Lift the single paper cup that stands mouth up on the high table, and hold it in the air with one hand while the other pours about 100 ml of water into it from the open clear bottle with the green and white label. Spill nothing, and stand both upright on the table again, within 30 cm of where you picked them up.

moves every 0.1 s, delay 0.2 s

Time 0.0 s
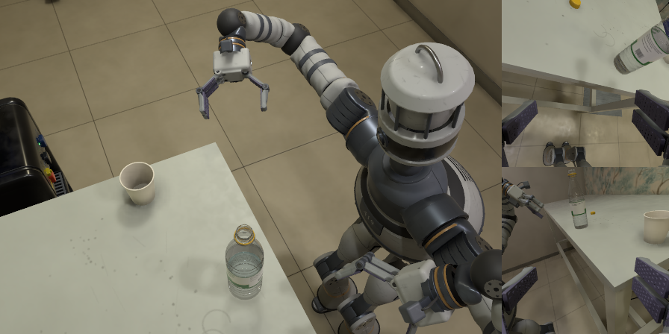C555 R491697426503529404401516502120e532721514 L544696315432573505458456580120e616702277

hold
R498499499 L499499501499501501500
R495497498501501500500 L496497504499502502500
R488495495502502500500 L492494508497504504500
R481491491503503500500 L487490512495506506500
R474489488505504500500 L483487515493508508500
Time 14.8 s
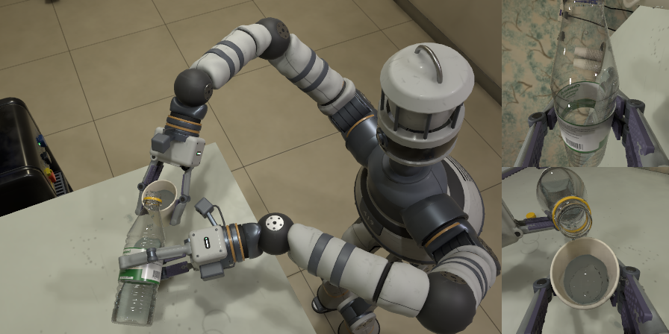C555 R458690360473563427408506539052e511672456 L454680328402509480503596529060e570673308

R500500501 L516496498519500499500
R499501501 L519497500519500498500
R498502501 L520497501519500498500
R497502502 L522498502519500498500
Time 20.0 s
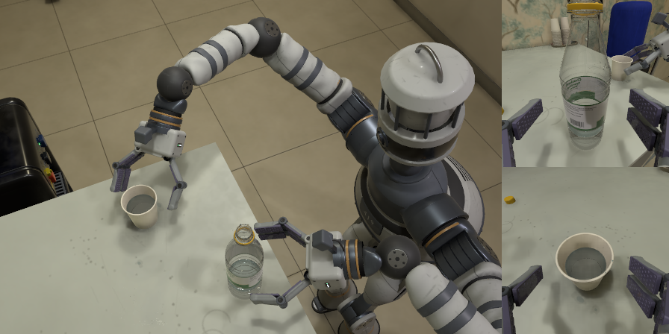C555 R449698377472562427408506540110e508678469 L506689333405530509510500600110e605692281

R512470533 L543484496e521513496
R510475525 L532487497
R507483517 L522492498
R503491509 L511496498
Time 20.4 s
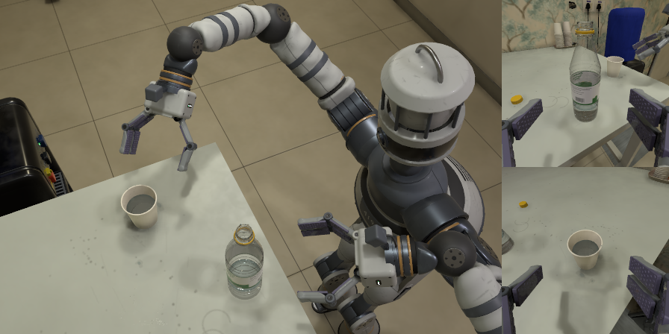C555 R454687390472562427408506539110e513676476 L523682331405530509510500600110e614697279

L504498499
R500499501
hold
hold
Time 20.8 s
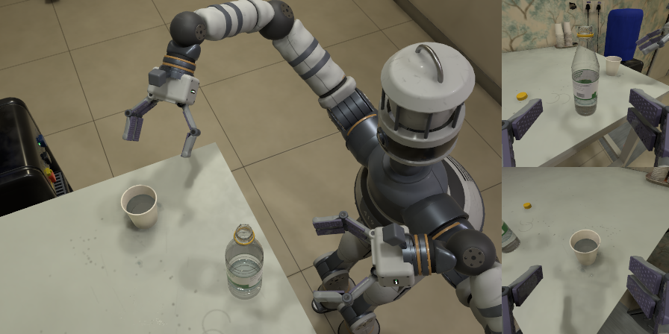C555 R454684392473563427408506539110e514676477 L526681331405531509510500600110e616697279

hold
hold
hold
hold
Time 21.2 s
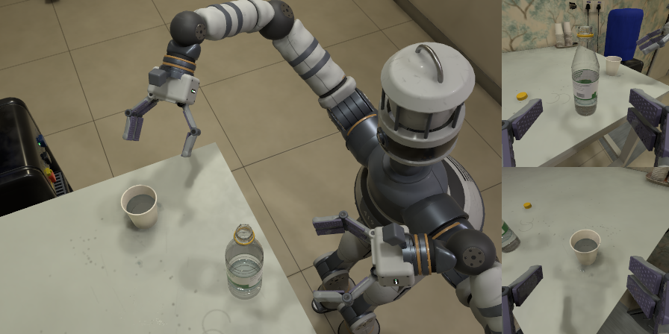C555 R455684392473563427408506539110e514676477 L526681331405531509510500600110e616697279

hold
hold
hold
hold
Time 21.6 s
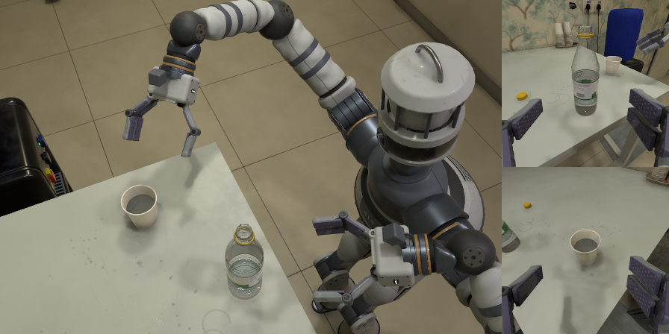C555 R455684392473563427408506539110e514676477 L526681331405531509510500600110e616697279

hold
hold
hold
hold
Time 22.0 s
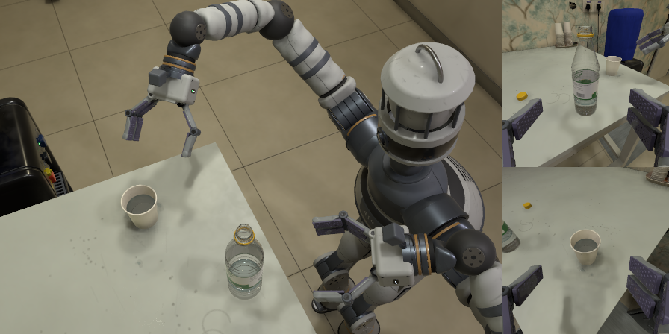C555 R455684392473563427408506539110e514676477 L526681331405531509510500600110e616697279

hold
hold
hold
hold
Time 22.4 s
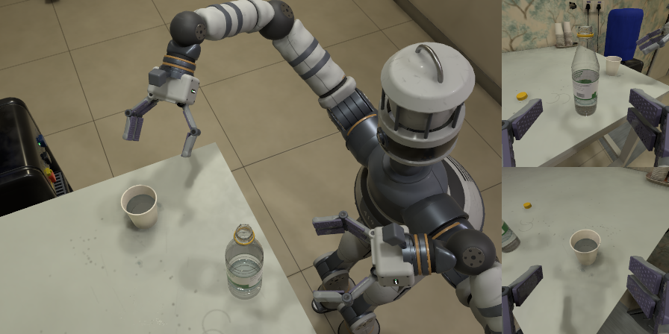C555 R455684392473563427408506539110e514676477 L526681331405531509510500600110e616697279

done
